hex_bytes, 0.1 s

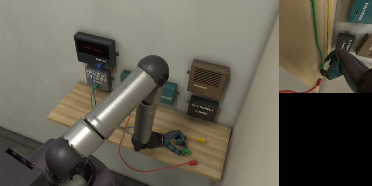R 203 975 698, 76 58 -30, 36 0 93, 14, tips 15 27 124, 16 67 126, 6 44 74, -10 40 66, -21 39 60. Base. Camera 990, 1 67 74, 100 -1 0

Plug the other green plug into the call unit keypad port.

807800804800800800DD0800800800800800800800800800800800800800800800800800800
